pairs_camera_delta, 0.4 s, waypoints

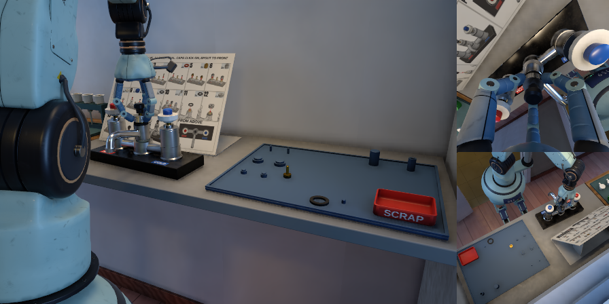R -222 -92 842, 2 95 33, -16 32 -93, 29, tips 0 -22 146, 20 12 146, -19 11 146. Base. Camera 308, -2 -95 -32

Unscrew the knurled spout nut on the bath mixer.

position x=+0 y=+0 z=-1 rotation rx=+0.4 ry=+16.6 rz=+5.6 grip=+12 thumb thumb_x=+0 thumb_y=-7 thumb_z=+0 index index_x=+6 index_y=+3 index_z=+0 middle middle_x=-6 middle_y=+4 middle_z=+0 | base forward=+0 left=+0 turn_left=+0.0
